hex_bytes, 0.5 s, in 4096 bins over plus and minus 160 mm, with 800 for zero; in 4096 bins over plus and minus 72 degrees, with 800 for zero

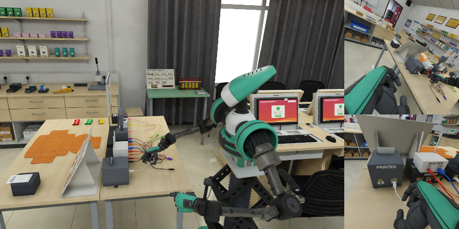R -127 866 1382, -18 86 -48, -95 -3 30, 11, tips 17 29 106, 17 66 108, 6 44 74, -10 40 65, -21 39 60. L 69 717 921, 0 40 92, 100 -1 1, 14, tips 17 -27 107, 17 -67 108, 7 -43 75, -10 -41 66, -22 -39 60. Base. Camera 934, 1 35 94, 100 -3 0

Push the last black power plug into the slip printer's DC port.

6CC5C7765A2780B4A9E23800800800800800800800800800800800800800800800800800800800800800DB1800800800800800800800800800800800800800800800800800800
